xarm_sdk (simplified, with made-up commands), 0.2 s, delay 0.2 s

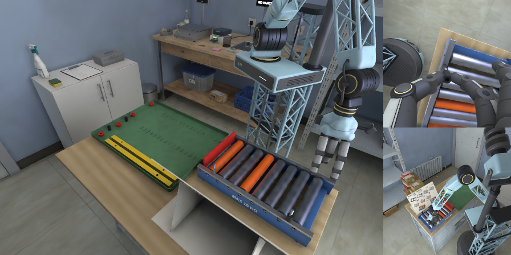R 208 579 157, 6 6 -100, 74 67 9, 9, tips 0 -18 175, 30 95 176, 0 15 178, -30 95 176. Base. Camera 860 930 715, -30 -74 -60, -93 38 0
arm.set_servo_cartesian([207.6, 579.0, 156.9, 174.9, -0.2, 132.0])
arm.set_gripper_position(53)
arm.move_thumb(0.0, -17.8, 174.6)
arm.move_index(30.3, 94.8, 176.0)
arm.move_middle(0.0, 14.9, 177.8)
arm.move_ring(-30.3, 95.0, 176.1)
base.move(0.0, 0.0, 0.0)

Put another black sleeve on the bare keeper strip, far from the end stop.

arm.set_servo_cartesian([211.7, 575.7, 146.5, 174.8, 0.0, 132.1])
arm.set_gripper_position(0)
arm.move_thumb(0.0, 7.2, 162.0)
arm.move_index(30.3, 95.3, 175.3)
arm.move_middle(0.0, -26.1, 153.8)
arm.move_ring(-30.3, 94.6, 176.3)
base.move(-0.1, 0.0, 0.0)
